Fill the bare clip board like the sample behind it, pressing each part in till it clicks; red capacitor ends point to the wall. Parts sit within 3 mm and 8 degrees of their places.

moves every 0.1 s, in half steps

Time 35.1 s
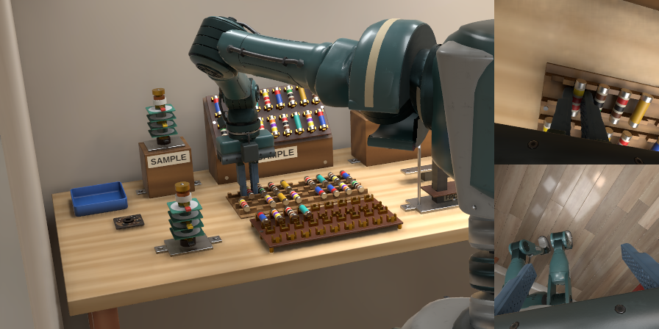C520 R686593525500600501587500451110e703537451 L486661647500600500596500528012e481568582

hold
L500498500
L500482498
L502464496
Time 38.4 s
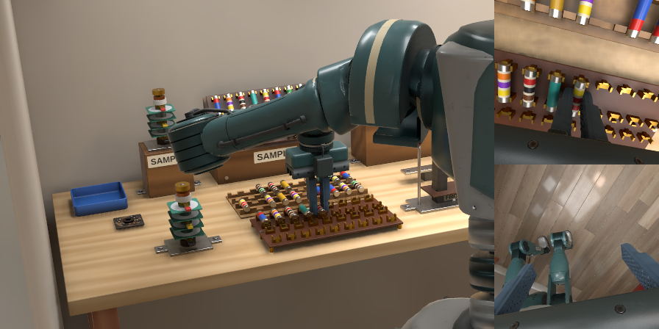C520 R686593525500600501587500451110e703537451 L520658614500600500596500528011e471601557

hold
hold
L500500500500500500500
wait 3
L500500500500500500510
L500500500500500500506
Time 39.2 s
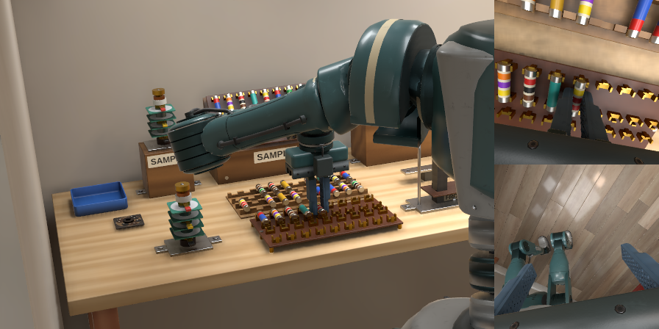C520 R686593525500600501587500451110e703537451 L520658614500600500596500528016e471601557

hold
hold
hold
L500486500
L500466500
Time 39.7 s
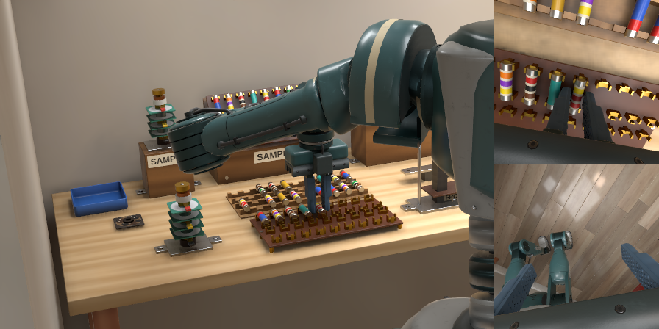C520 R686593525500600501587500451110e703537451 L519657614500600500596500528017e471601557

L503462508
L508472521
L512484538
L517492550498500500500
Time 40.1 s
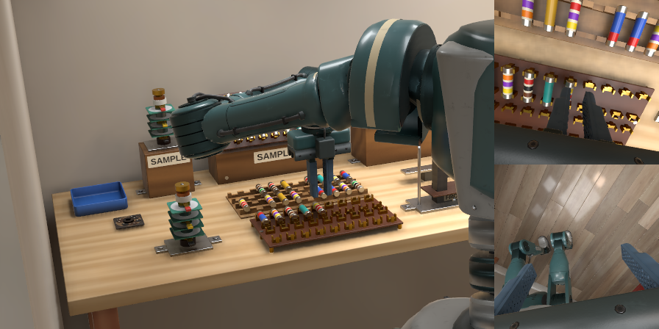C520 R686593525500600501587500451110e703537451 L521651618500600500596500528017e472596562

L520496558e514402572
L510494553e520350573
L507494545e537348564
L512498540
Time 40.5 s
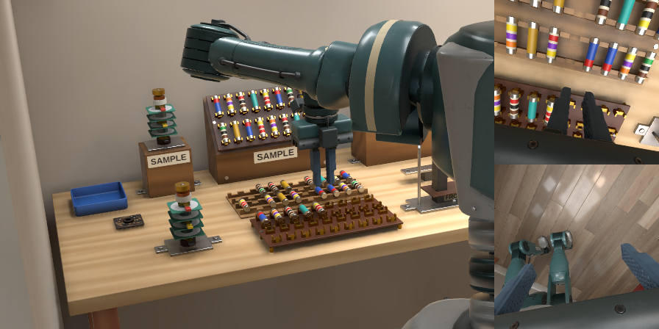C520 R686593525500600501587500451110e703537451 L524650630500600500596500528017e477569577

L516504538500500500500
L514500540
L514502542
L515508546
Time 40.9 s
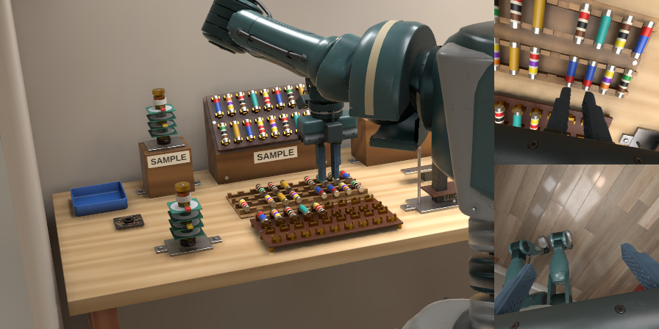C520 R686593525500600501587500451110e703537451 L528651639500600499596500528017e487559586

L512518538
L508524521
L503518506
L500506502
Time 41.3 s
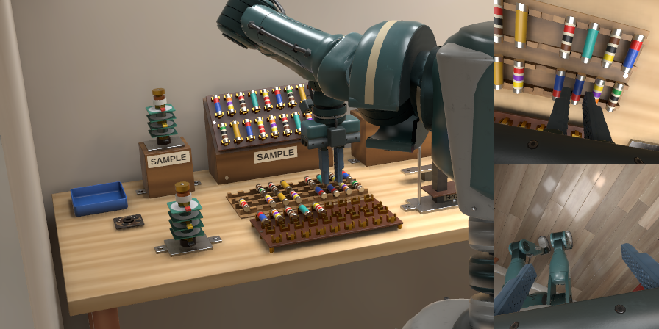C520 R686593525500600501587500451110e703537451 L529655643500600499596500528017e493559591

hold
hold
L500512500
L502524498
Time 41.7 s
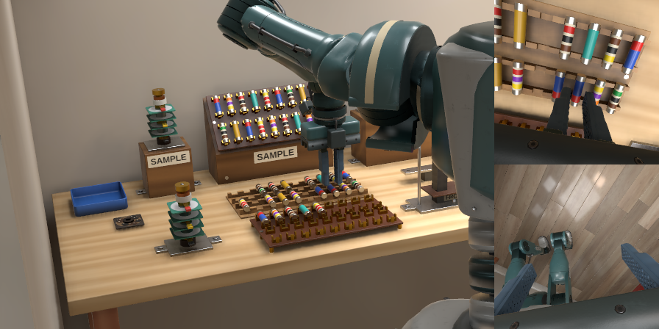C520 R686593525500600501587500451110e703537451 L529657643500600499596500527017e493559592

L502528500
L500526500
L500518500
L500510500502500500483
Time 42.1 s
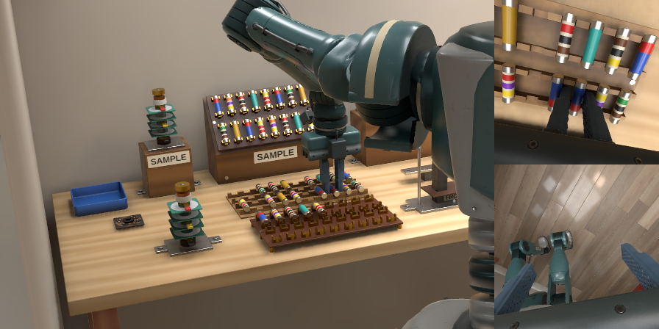C520 R686593525500600501587500451110e703537451 L529661643500600500596500527017e495561593

L500504500
hold
hold
L500498500
L500482500
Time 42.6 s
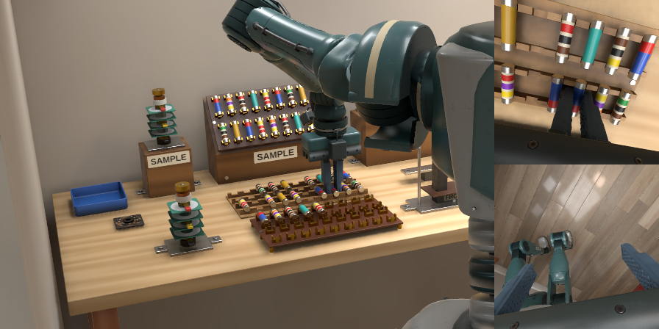C520 R686593525500600501587500451110e703537451 L529661643500600500596500527011e495561593

L500464500500498500500
L498458496500486500500
L499464490498470500500
L498474482498444500500
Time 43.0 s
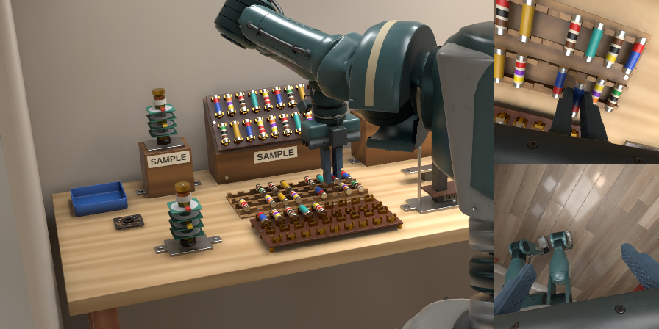C520 R686593525500600501587500451110e703537451 L529654642500600500593500538011e492558590

L497484475500418500500
L495492469500400500500
L496498467498392500500e486490484
L496500467498390500500
